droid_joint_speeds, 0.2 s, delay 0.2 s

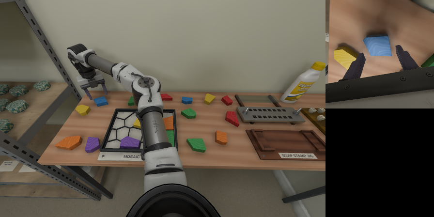R joints -16 97 -86 56 -87 97 -152, 718 463 62, 1 0 -100, 69 -72 1, 70. Torso joints 612. Base. Camera 250 15 503, 69 13 -71, 19 -98 0

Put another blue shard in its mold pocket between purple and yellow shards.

[0.07, -0.08, -0.04, 0.18, -0.03, -0.09, 0.10, 0.36, 0.000, 0.000, 0.000, 0.00]
